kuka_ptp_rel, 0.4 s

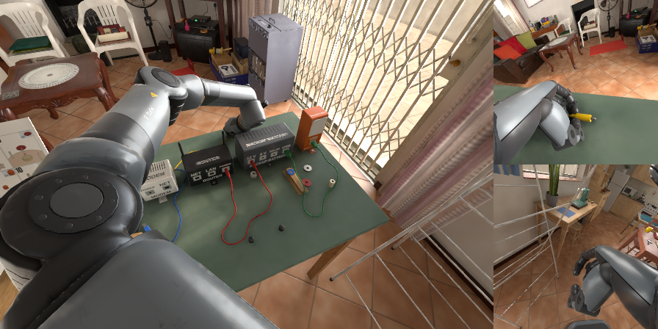R joints 92 85 -79 123 -92 115 -8, 413 -269 284, 28 -2 -96, -40 -91 -10, 7, tips 17 30 107, 25 63 109, 6 44 75, -13 40 67. L joints 69 56 -98 52 -115 61 -50, 652 459 -2, 29 0 -96, 11 -99 4, 1, tips 18 -32 107, 25 -55 109, 6 -44 75, -13 -40 67. Torso joints 664. Base. Head 35 50. Camera 111 42 615, 53 37 -77, 57 -82 0

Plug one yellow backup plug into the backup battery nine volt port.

R: PTP_REL {A1 0.02, A2 0.15, A3 0.04, A4 0.21, A5 0.06, A6 0.00, A7 0.07}
R: GRIP(7.6)
L: PTP_REL {A1 0.06, A2 0.24, A3 -0.05, A4 0.39, A5 -0.08, A6 0.03, A7 0.19}
L: GRIP(0.1)
L: SET_thumb({thumb_x 3.9, thumb_y -22.0, thumb_z -12.7})
L: SET_index({index_x -1.7, index_y 19.1, index_z -14.3})
L: SET_middle({middle_x 0.0, middle_y 0.1, middle_z -4.5})
L: SET_ring({ring_x 0.0, ring_y 0.0, ring_z -2.8})
SET_base({forward 0.1, left 0.0, turn_left -0.05})
